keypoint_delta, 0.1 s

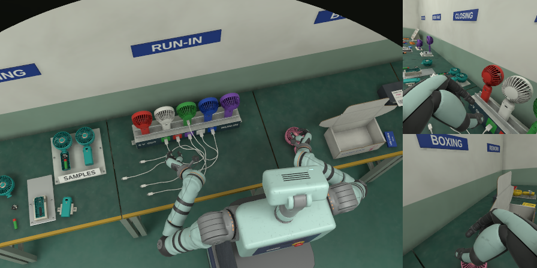R 463 1640 743, -41 62 67, 85 1 52, 14, tips 13 21 105, 13 58 105, 6 37 62. L -81 1616 628, 6 58 81, 100 -1 -7, 11, tips 13 -23 104, 13 -56 106, 5 -36 62. Base. Camera 1894, 2 91 41, 100 -2 0

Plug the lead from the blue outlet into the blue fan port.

R498499499496500497503500502t500500500i500500500m500500499 L497500499506501499497501500t500500500i500500499m500500500 B500558499
